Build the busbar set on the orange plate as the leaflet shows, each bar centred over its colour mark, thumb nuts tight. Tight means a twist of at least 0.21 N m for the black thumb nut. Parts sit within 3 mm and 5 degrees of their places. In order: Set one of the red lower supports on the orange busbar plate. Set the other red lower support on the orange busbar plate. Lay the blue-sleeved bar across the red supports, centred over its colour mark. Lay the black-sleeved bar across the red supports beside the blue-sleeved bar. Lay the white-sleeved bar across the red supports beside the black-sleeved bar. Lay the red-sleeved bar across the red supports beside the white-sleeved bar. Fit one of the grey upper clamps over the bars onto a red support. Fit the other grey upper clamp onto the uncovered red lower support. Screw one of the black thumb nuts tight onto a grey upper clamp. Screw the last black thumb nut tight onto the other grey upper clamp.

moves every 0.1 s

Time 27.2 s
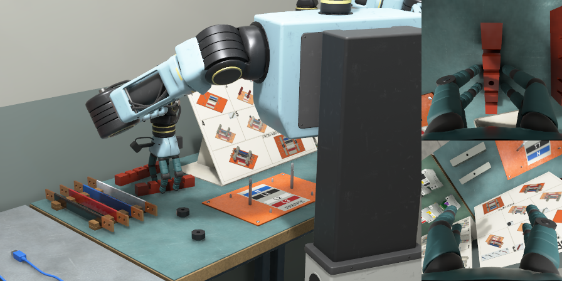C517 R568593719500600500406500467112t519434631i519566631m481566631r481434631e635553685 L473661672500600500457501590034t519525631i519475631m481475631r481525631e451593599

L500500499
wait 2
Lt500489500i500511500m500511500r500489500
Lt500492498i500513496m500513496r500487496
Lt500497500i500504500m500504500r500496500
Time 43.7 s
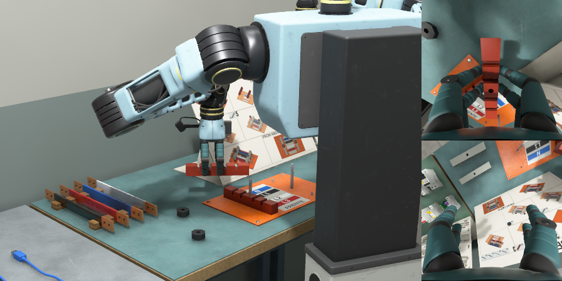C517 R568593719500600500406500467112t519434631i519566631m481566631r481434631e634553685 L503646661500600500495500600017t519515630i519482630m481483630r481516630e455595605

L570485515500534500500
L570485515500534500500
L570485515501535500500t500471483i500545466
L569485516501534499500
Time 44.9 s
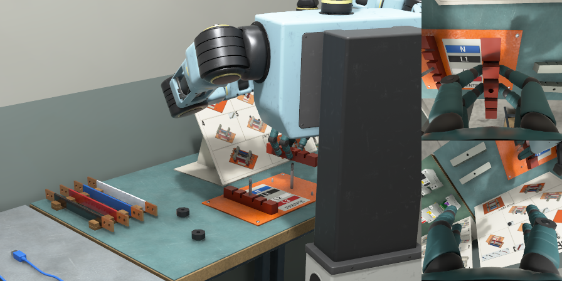C517 R568593719500600500406500467112t519434631i519566631m481566631r481434631e635553685 L553640673499600500572501569017t519515630i519483630m481483630r481516630e487592635

hold
hold
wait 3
L498499498
hold
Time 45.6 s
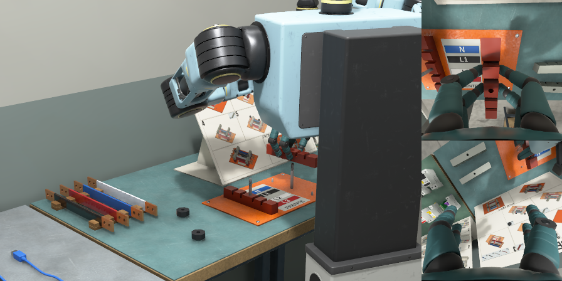C517 R568593719500600500406500467112t519434631i519566631m481566631r481434631e635553685 L553640673500600500572500569017t519515630i519483630m481483630r481516630e487593635

hold
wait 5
L500500499
L500502499500501500500
L500504499
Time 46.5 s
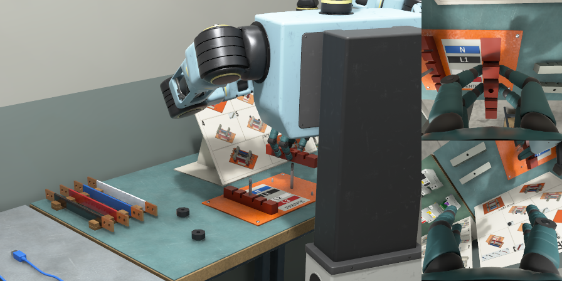C517 R568593719500600500406500467112t519434631i519566631m481566631r481434631e635553685 L553640673500600500572500569017t519515630i519483630m481483630r481516630e487593635

L500505499
L500506499
L500506499
L499506499t500471484m500545465
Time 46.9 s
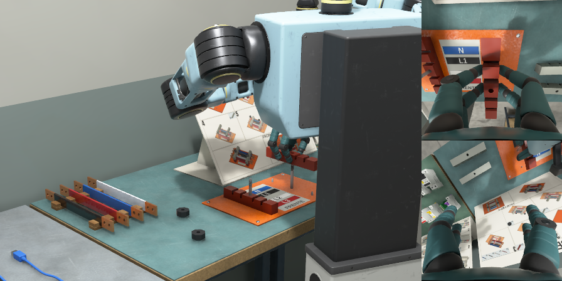C517 R568593719500600500406500467112t519434631i519566631m481566631r481434631e635553684 L553642673500600500573500569017t519515630i519483630m481483630r481516630e487593635

L499506499
L499506499
L499506498
L500506498
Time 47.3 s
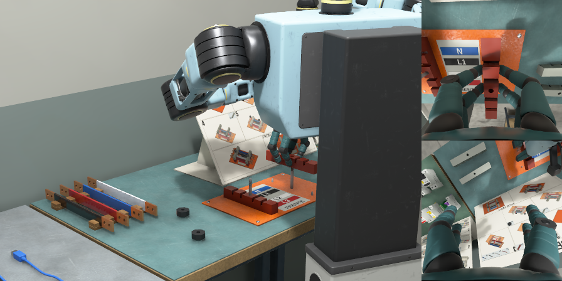C517 R568593719500600500406500467112t519434631i519566631m481566631r481434631e635553685 L553645673500600500573500569017t519515630i519483630m481483630r481516630e487594634

L500506499
L500506499
L499506499
L499505498
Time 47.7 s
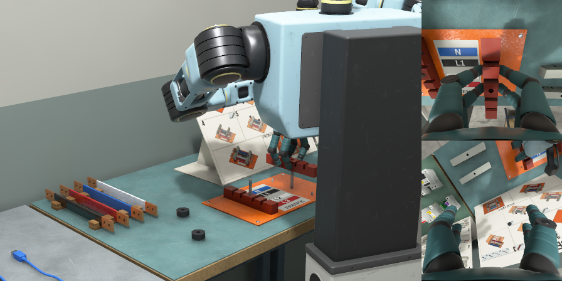C517 R568593719500600500406500467112t519434631i519566631m481566631r481434631e635553685 L553647673500600500573500569017t519515630i519483630m481483630r481516630e487595634

L499505498
L499504498
L500503499
hold
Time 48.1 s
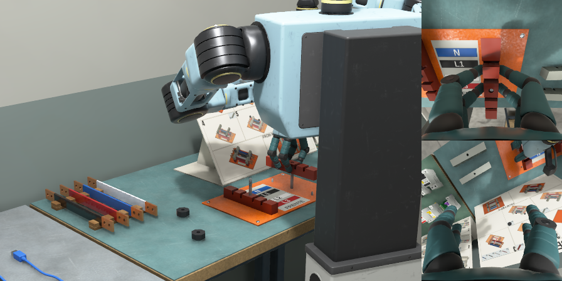C517 R568593719500600500406500467112t519434631i519566631m481566631r481434631e635553685 L553648673500600500573500569017t519515630i519483630m481483630r481516630e487595634

hold
hold
L499508498
L499517498
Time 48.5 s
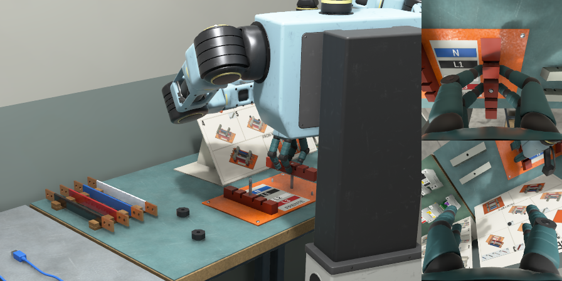C517 R568593719500600500406500467112t519434631i519566631m481566631r481434631e635553685 L553649673500600500573500569017t519515630i519483630m481483630r481516630e488595634

L499525498
L499526499
L499523499
L499517499
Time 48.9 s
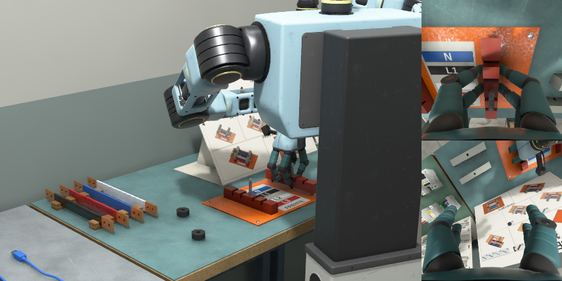C517 R568593719500600500406500467112t519434631i519566631m481566631r481434631e635553685 L553657673500600500573501569017t519515630i519483630m481483630r481516630e489598632

L499510499
hold
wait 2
Lt500478490i500537477m500537476r500465478
Lt500492498i500514495m500514495r500487495
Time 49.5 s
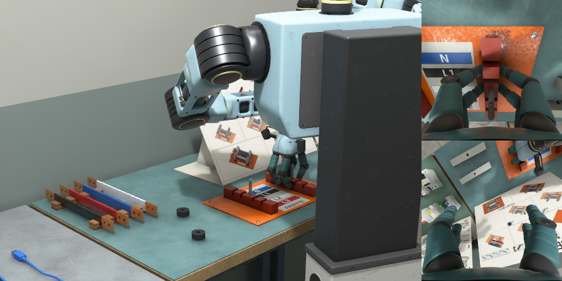C517 R568593719500600500406500467112t519434631i519566631m481566631r481434631e635553685 L553660673500600500573500569017t519516630i519483630m481483630r481516630e489599632

Lt500501500i500499500m500499500r500501500
Lt500503500i500497500m500497500r500503500
Li500497500m500497500r500503500
hold
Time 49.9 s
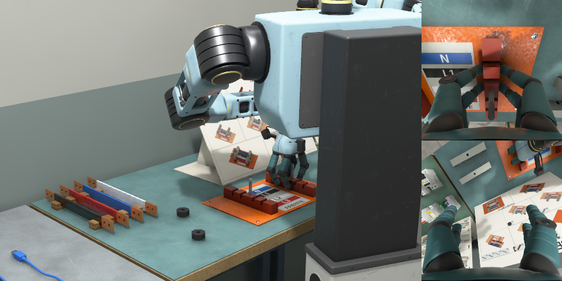C517 R568593719500600500406500467112t519434631i519566631m481566631r481434631e635553685 L553660673500600500573500569024t519519630i519479630m481479631r481520630e489599632

hold
L500500498
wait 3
L500489499t500497501i500504501m500504501r500497501
L500477499e498496502
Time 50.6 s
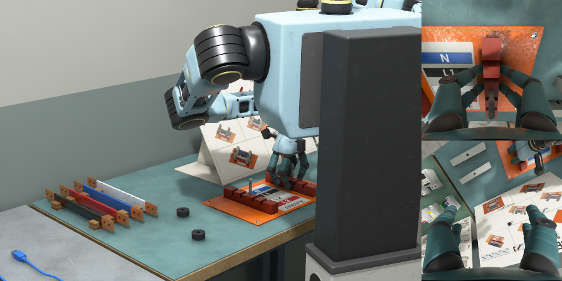C517 R568593719500600500406500467112t519434631i519566631m481566631r481434631e635553685 L553659673500600500573500569023t519519631i519480631m481480631r481519631e489598632

L499459499t500496500m500504500r500496500
L498447499t500495498i500509497m500509497r500492497
L493443497t500483492i500527487m500527487r500474487
L485449495t500474487i500538476m500538476r500463477
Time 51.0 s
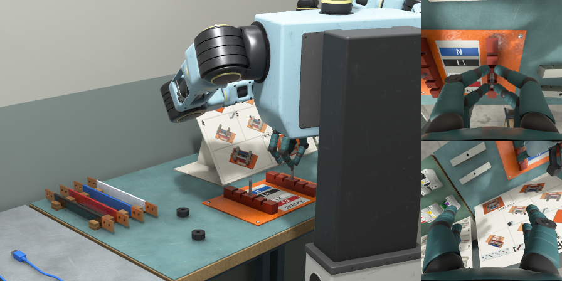C517 R568593719500600500406500467112t519434631i519566631m481566631r481434631e635553685 L552643673500600500573500569000t519508627i519495626m481494627r481506626e487595634

L470463492t500504502i500496502m500496502r500505502
L464478491t500508505m500490505r500509505
L471491492
L484497495
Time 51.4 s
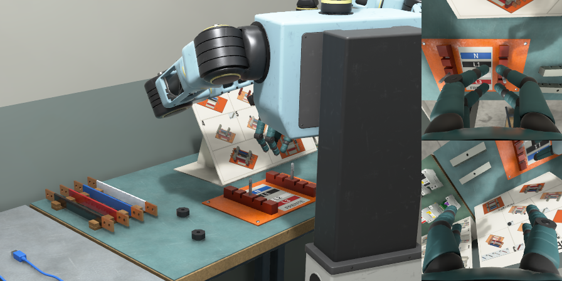C517 R568593719500600500406500467112t519434631i519566631m481566631r481434631e635553685 L543636671500600500573500569010t519514631i519488630m481488630r481512630e478591632

Lt500501500
hold
L500500499500500500500
L493500497
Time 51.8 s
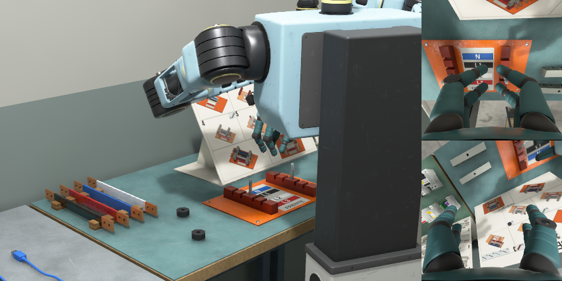C517 R568593719500600500406500467112t519434631i519566631m481566631r481434631e635553685 L542636671500600500573500569013t519515631i519486631m481486631r481514631e477591632

L483501495
L467502491
L453503488
L441503485
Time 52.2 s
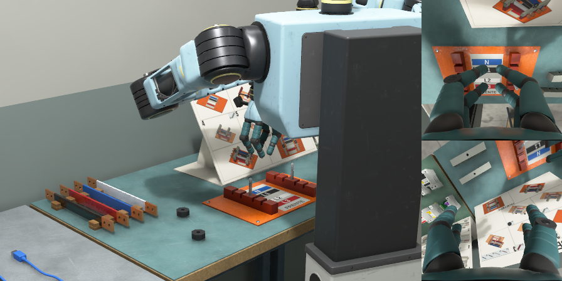C517 R568593719500600500406500467112t519434631i519566631m481566631r481434631e635553685 L532637669500600500573500569013t519515631i519486631m481486631r481514631e471591627

L435504483
L431504483
L431504483
L431504483
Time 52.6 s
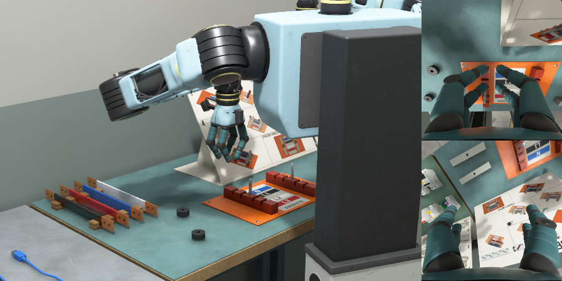C517 R568593719500600500406500467112t519434631i519566631m481566631r481434631e635553684 L510638664501600501573499569013t519515631i519486631m481485631r481514631e456588613

L431505483
L431504483
L431504483
L431504483
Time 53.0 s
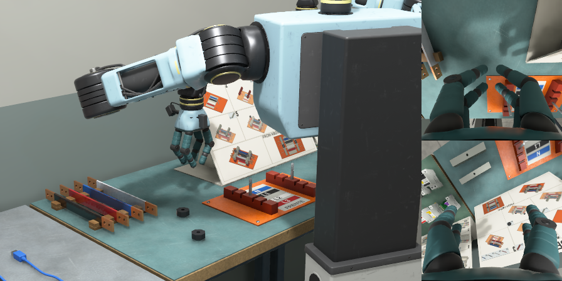C517 R568593719500600500406500467112t519434631i519566631m481566631r481434631e635553685 L488640659501600500573499569013t519515631i519486631m481485631r481514631e445583597

L431504483
L431504483
L431504483
L431504483
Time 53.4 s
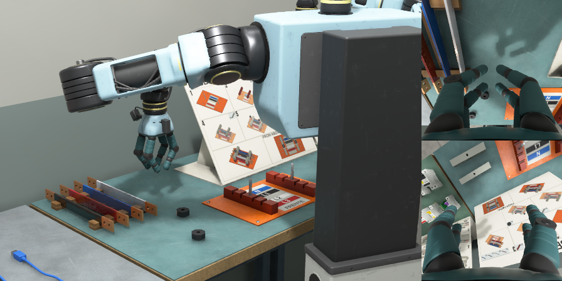C517 R568593719500600500406500467112t519434631i519566631m481566631r481434631e635553685 L469641654501600500573499569013t519515631i519486631m481485631r481514631e441576583

L431504483
L433504483
L434504484500499501500
L443505486
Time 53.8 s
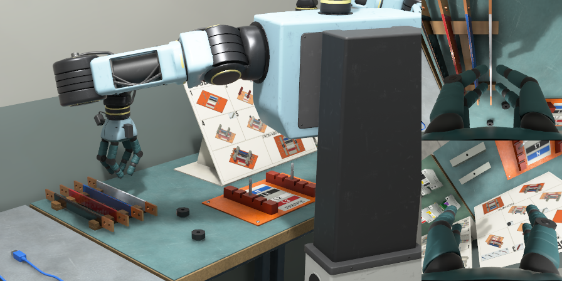C517 R568593719500600500406500467112t519434631i519566631m481566631r481434631e635553685 L447643649501600500573499569013t519515631i519486631m481485631r481514631e440571575

L455507488
L471510492
L485512495
L495510498
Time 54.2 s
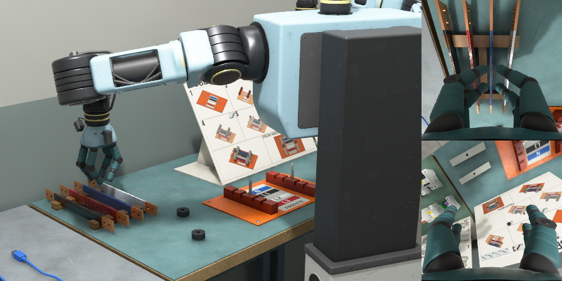C517 R567593719500600500406500467112t519434631i519566631m481566631r481434631e635553685 L434646646500600500572500569013t519515631i519486631m481485631r481514631e440570573

hold
L501502499
hold
hold
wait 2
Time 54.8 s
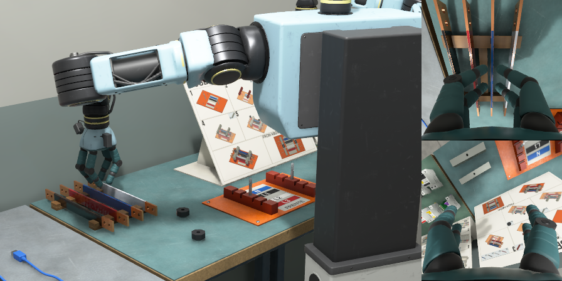C517 R568593719500600500406500467112t519434631i519566631m481566631r481434631e635553685 L434647646500600500572500569013t519515631i519486631m481485631r481514631e440570573

hold
L503499500
hold
hold
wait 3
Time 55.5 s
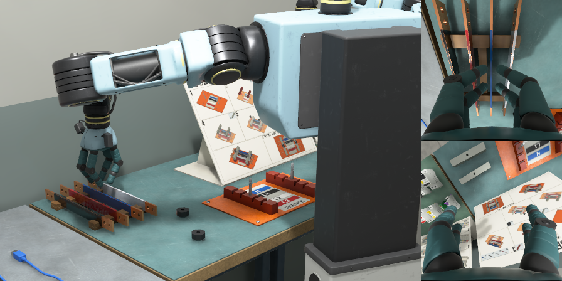C517 R568593719500600500406500467112t519434631i519566631m481566631r481434631e635553685 L435647646500600500572500569013t519515631i519486631m481485631r481514631e440570573

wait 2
L500509499
L500519499
L500527499
L500526500
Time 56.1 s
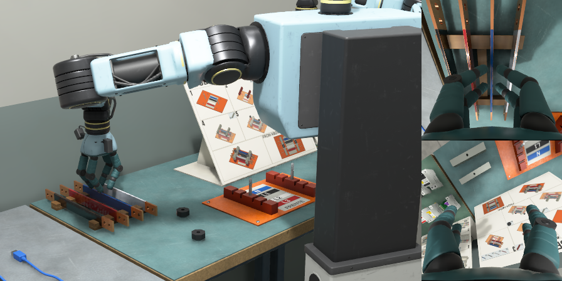C517 R568593719500600500406500467112t519434631i519566631m481566631r481434631e635553685 L434652646500600500572500569013t519515631i519486631m481485631r481514631e440572574

L500518500
L501510499
hold
hold
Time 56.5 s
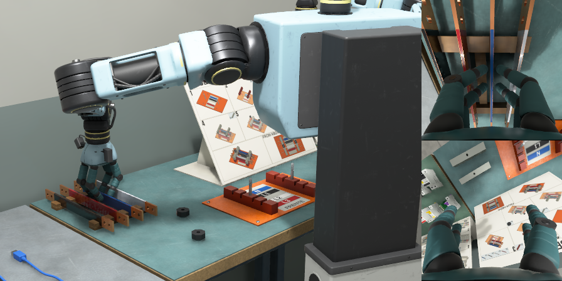C517 R567593719500600500406500467112t519434631i519566631m481566631r481434631e635553685 L434657646500600500572500569013t519515631i519486631m481485631r481514631e440574575

hold
hold
Lt500495500i500504501m500505500r500495500
hold
Lt500495500i500504500m500505500r500495500
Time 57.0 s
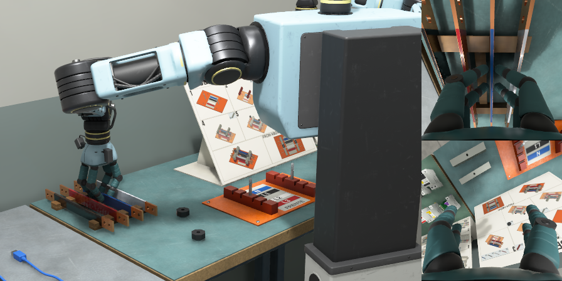C517 R568593719500600500406500467112t519434631i519566631m481566631r481434631e635553685 L434657646500600500572500569007t519511631i519488631m481488631r481511631e440574575

Lt500495500i500505500m500505500r500495500
Lt500495500i500506500m500505500r500495500
Lt500500499i500503500m500501500r500500499
Lt500488494i500519490m500519490r500481490
